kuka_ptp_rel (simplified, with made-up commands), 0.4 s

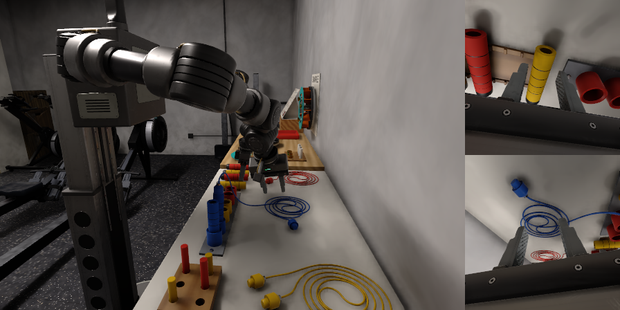R joints 81 34 -105 99 -44 -10 -113, 554 -134 149, 21 40 -89, -97 16 -16, 46. L joints 82 23 -119 95 -63 -1 -24, 445 204 69, -17 1 -98, -9 -100 0, 42. Torso joints 835. Base. Camera 473 -924 474, -6 96 -26, 100 5 -2

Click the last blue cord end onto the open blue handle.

R: PTP_REL {A1 -0.46, A2 -22.69, A3 -10.15, A4 -35.62, A5 -10.27, A6 15.97, A7 -15.67}
L: PTP_REL {A1 0.02, A2 0.01, A3 0.01, A4 0.12, A5 -0.02, A6 -0.06, A7 0.10}
